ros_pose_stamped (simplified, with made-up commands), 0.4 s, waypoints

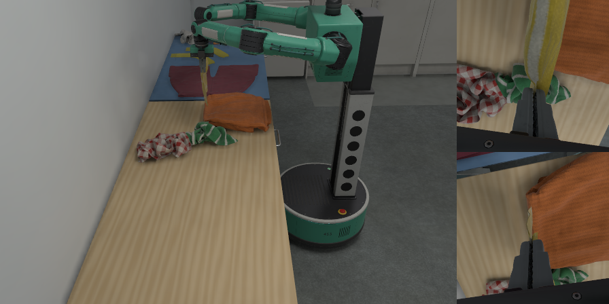R 682 -128 1113, 0 1 -100, -100 1 0, 2. L 681 79 1111, 1 0 -100, -100 0 -1, 2. Base. Camera 492 1950 1896, 3 -82 -57, -100 -2 -3
right_pose: {position: {x: 0.6820, y: -0.1276, z: 1.1129}, orientation: {x: -0.704, y: 0.710, z: 0.005, w: 0.004}}
right_gripper: {position: 0.0022}
left_pose: {position: {x: 0.6807, y: 0.0786, z: 1.1113}, orientation: {x: -0.707, y: 0.707, z: -0.006, w: 0.003}}
left_gripper: {position: 0.0024}
base: {forward: 0.0000, left: 0.0000, turn_left: 0.000}

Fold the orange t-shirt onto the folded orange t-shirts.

right_pose: {position: {x: 0.6128, y: -0.1116, z: 1.1226}, orientation: {x: -0.705, y: 0.709, z: 0.002, w: 0.001}}
right_gripper: {position: 0.0000}
left_pose: {position: {x: 0.6110, y: 0.0945, z: 1.1208}, orientation: {x: -0.707, y: 0.707, z: -0.003, w: 0.001}}
left_gripper: {position: 0.0003}
